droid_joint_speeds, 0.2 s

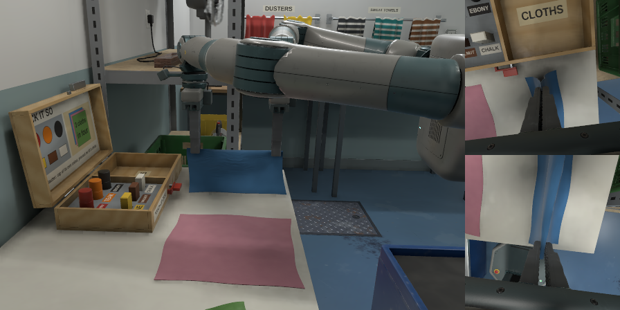R joints 102 28 -96 121 -81 85 -94, 484 -78 112, 0 0 -100, 10 -100 0, 10. L joints 95 1 -91 61 95 -92 65, 700 -59 111, 0 0 -100, 10 -99 0, 2. Torso joints 608. Base. Camera 444 941 426, 15 -94 -31, -99 -16 1

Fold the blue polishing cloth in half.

[0.11, 0.10, 0.05, -0.01, 0.14, 0.07, -0.11, 0.95, 0.08, -0.12, 0.04, -0.17, 0.05, -0.08, -0.05, 0.98, -0.001, 0.000, 0.000, 0.00]
